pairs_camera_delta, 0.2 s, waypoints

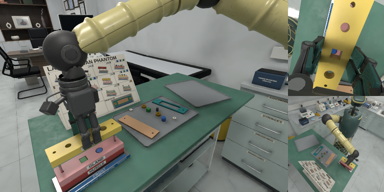R -165 110 427, 2 89 45, -68 -32 66, 56. Camera 431, -2 -90 -44

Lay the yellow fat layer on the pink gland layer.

position x=+1 y=+3 z=+1 rotation rx=+0.0 ry=-0.1 rz=+0.1 grip=-12
